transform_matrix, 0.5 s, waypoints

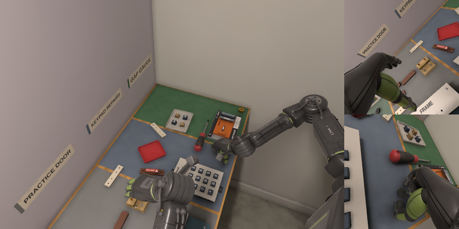R 478 -286 858, 0 1 -100, 89 -45 0, 21, tips 16 22 106, 17 73 107, 6 44 74, -10 40 66, -21 39 59. L 526 129 1100, 0 0 -100, -100 0 0, 96, tips 15 12 123, 21 -106 124, 4 -106 125, -13 -107 122, -28 -104 102. Base. Camera 279 367 1803, 40 -57 -71, -81 -58 0
right matrix: 0.448 0.894 -0.001 0.478 0.894 -0.448 0.005 -0.286 0.004 -0.004 -1.000 0.858; gripper: 0.021; thumb: 0.016 0.022 0.106; index: 0.017 0.073 0.107; middle: 0.006 0.044 0.074; ring: -0.010 0.040 0.066; little: -0.021 0.039 0.059
left matrix: 0.000 -1.000 -0.002 0.526 -1.000 0.000 -0.001 0.129 0.001 0.002 -1.000 1.100; gripper: 0.096; thumb: 0.015 0.012 0.123; index: 0.021 -0.106 0.124; middle: 0.004 -0.106 0.125; ring: -0.013 -0.107 0.122; little: -0.028 -0.104 0.102
base: 0.000 0.000 0.000

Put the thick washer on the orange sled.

right matrix: 0.448 0.894 0.000 0.479 0.894 -0.448 0.005 -0.286 0.005 -0.002 -1.000 0.855; gripper: 0.014; thumb: 0.017 0.027 0.106; index: 0.018 0.068 0.107; middle: 0.006 0.043 0.074; little: -0.021 0.039 0.060
left matrix: 0.000 -1.000 -0.002 0.526 -1.000 0.000 0.000 0.129 0.000 0.002 -1.000 1.100
